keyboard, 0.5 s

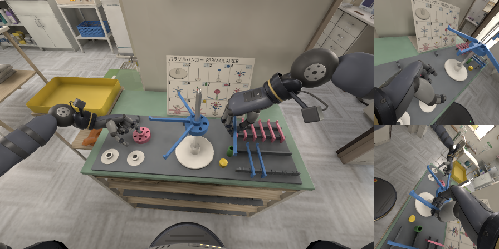R 141 360 277, 1 100 1, -99 0 14, 3, tips 15 38 124, 24 56 125, 7 55 125, -10 42 56, -22 42 51. L -209 485 335, 66 61 -44, -43 -17 -89, 38, tips 15 -10 124, 15 -83 126, 6 -44 74, -10 -40 66, -21 -39 60. Base. Head 0 51. Camera 629, 0 78 63, 100 0 0

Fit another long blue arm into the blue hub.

R> a65 f10 s9 q29 j2 x3
